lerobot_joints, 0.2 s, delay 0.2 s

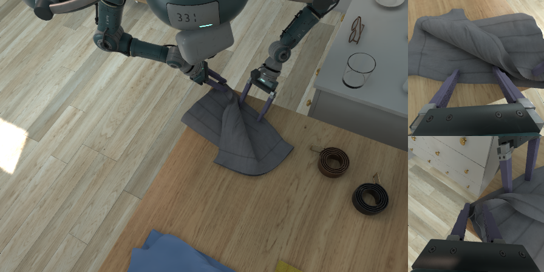R joints -5 33 -81 110 -164 39 -23, 18 46 778, -8 64 -77, 99 11 0, 30. L joints -42 46 -34 112 -24 -18 -144, 127 143 767, 48 -40 -78, -64 -77 0, 80. Torso joints 623. Camera 749 123 1744, -47 -12 -88, -6 99 -11
{"right_j1.pos": -4.6, "right_j2.pos": 32.8, "right_j3.pos": -80.8, "right_j4.pos": 109.9, "right_j5.pos": -164.4, "right_j6.pos": 38.8, "right_j7.pos": -22.8, "right_grip.pos": 37, "left_j1.pos": -42.3, "left_j2.pos": 45.8, "left_j3.pos": -34.4, "left_j4.pos": 112.3, "left_j5.pos": -23.5, "left_j6.pos": -17.5, "left_j7.pos": -143.8, "left_grip.pos": 100, "t1.pos": 623.4}

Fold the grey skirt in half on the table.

{"right_j1.pos": -9.0, "right_j2.pos": 32.8, "right_j3.pos": -77.6, "right_j4.pos": 111.2, "right_j5.pos": -165.3, "right_j6.pos": 39.8, "right_j7.pos": -25.8, "right_grip.pos": 55, "left_j1.pos": -46.3, "left_j2.pos": 49.4, "left_j3.pos": -32.6, "left_j4.pos": 119.4, "left_j5.pos": -23.3, "left_j6.pos": -21.1, "left_j7.pos": -143.0, "left_grip.pos": 91, "t1.pos": 623.3}
